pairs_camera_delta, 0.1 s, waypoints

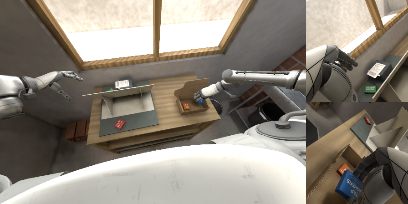R 360 -20 773, -4 34 94, -98 18 -11, 45, tips 14 20 134, 25 80 135, 7 81 136, -11 77 131. L -416 -72 542, 24 34 91, -27 92 -27, 100, tips 9 7 134, 25 -109 136, 6 -109 135, -11 -110 132. Base. Head -11 58. Camera 1537, 0 -53 -85

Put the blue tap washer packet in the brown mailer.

R: position x=-1 y=+12 z=+20 rotation rx=+0.0 ry=+0.1 rz=+0.4 grip=-14 thumb thumb_x=+0 thumb_y=+13 thumb_z=-2 index index_x=+0 index_y=-7 index_z=-1 middle middle_x=+0 middle_y=-5 middle_z=-1 ring ring_x=+0 ring_y=-1 ring_z=+0 | L: position x=+0 y=+0 z=+0 rotation rx=+0.1 ry=-0.1 rz=+0.0 grip=-1 thumb thumb_x=+0 thumb_y=+0 thumb_z=+0 middle middle_x=+0 middle_y=-1 middle_z=+0 ring ring_x=+0 ring_y=+0 ring_z=+0 | base forward=+0 left=+0 turn_left=+0.0 | head pan=+0.2 tilt=-0.2
